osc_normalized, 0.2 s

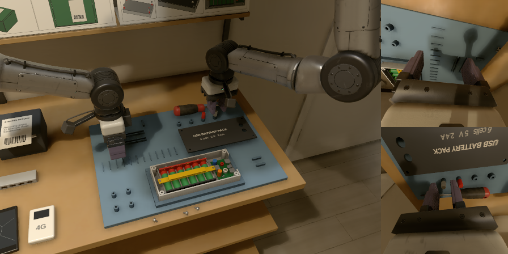R 161 -118 70, 0 0 -100, -7 100 0, 27. L 89 199 80, 0 0 -100, 100 0 0, 82. Base. Camera -503 213 688, 67 -25 -69, -31 -95 4

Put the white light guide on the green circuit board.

[0.043, -0.010, -0.013, -0.008, -0.004, -0.080, 0.43, 0.000, 0.000, 0.000, 0.000, 0.000, 0.000, -0.75, 0.000, 0.000, 0.000]
